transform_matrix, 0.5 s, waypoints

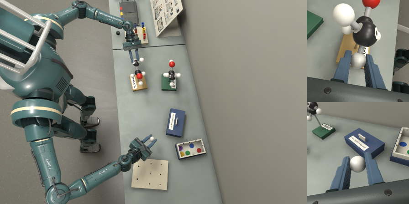R 526 -308 170, 72 56 -41, 63 -78 4, 25. L 485 203 144, 10 -76 -64, -99 -14 1, 24. Base. Camera 430 -539 1292, 11 36 -93, 99 -13 6
right matrix: 0.294 0.626 0.723 0.526 0.286 -0.779 0.558 -0.308 0.912 0.043 -0.408 0.170; gripper: 0.025
left matrix: 0.097 -0.990 0.103 0.485 -0.630 -0.141 -0.764 0.203 0.771 0.009 -0.637 0.144; gripper: 0.024
base: 0.000 0.000 0.000

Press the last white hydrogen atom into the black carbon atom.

right matrix: -0.128 0.756 0.642 0.473 0.302 -0.587 0.751 -0.114 0.945 0.290 -0.153 0.222; gripper: 0.024
left matrix: 0.087 -0.991 0.104 0.484 -0.634 -0.135 -0.761 0.204 0.768 0.000 -0.640 0.142; gripper: 0.000
